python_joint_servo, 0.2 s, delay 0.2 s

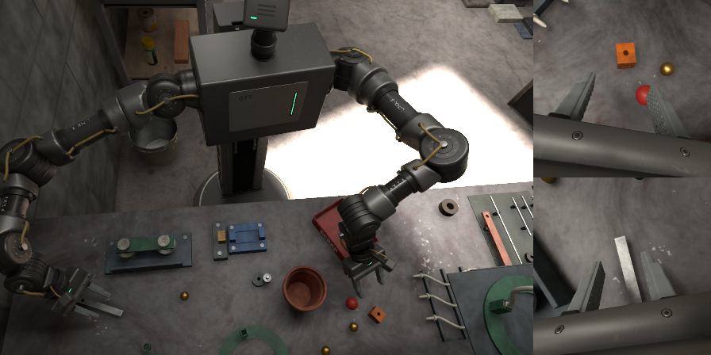R joints 36 75 -29 82 -76 16 -143, 487 -537 63, 34 48 -81, 82 -58 0, 44. L joints 105 14 -119 102 -74 -29 12, 631 185 97, 59 22 -77, 25 -96 -8, 62. Torso joints 732. Base. Camera 724 -229 1080, -44 20 -88, 26 96 9
right.servo_j([0.631, 1.309, -0.501, 1.433, -1.318, 0.285, -2.501])
right.gripper.move(0.044)
left.servo_j([1.824, 0.242, -2.084, 1.773, -1.288, -0.501, 0.203])
left.gripper.move(0.062)
torso.move(0.732)
base.move(0.000, 0.000, 0.000)

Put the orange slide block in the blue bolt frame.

right.servo_j([0.628, 1.310, -0.500, 1.433, -1.316, 0.286, -2.501])
left.servo_j([1.767, 0.145, -2.124, 1.542, -1.274, -0.373, 0.365])
